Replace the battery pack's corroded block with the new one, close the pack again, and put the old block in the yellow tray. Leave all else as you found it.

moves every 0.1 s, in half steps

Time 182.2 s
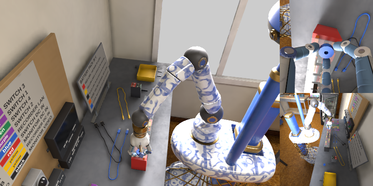C542 R506733395500600501406500533034t500475646i522512646m478513646e560620430

R500500500500388498500i501502501
R500500500500388498500
R500500500498388498500m499500500
R500500500500388498500
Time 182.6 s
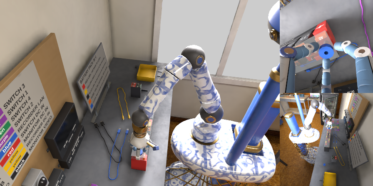C542 R507733395500600500412500452037t500474646i523513647m477513647e558621434

R500500500500386498500e484510532
R500498500500386500500
R500500500500388500500
R502500500500388498500
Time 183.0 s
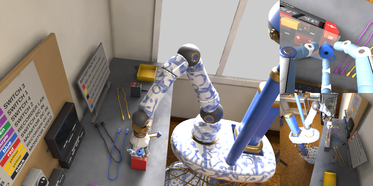C542 R507733395500600500479500402037t500474646i523513647m477513647e555623441

R500500500500388498500e475520541
R500500500500388498500
R500500500498386498500
R500500500500388500500
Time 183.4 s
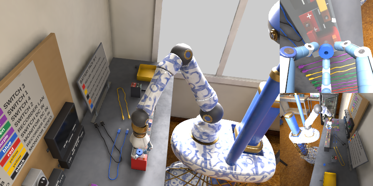C542 R507733395500600500560499420037t500474646i523513647m477513647e550628450

R500500500500388500500
R500500498500388498500
R500500500500390498500e470540543
R500502500500400500500
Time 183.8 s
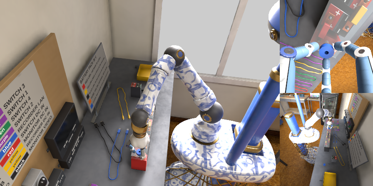C542 R507733395500600500600500490037t500474646i523513647m477513647e544635458

R500502500498420500500
R500500498500454500500
hold
R500500500500498500500
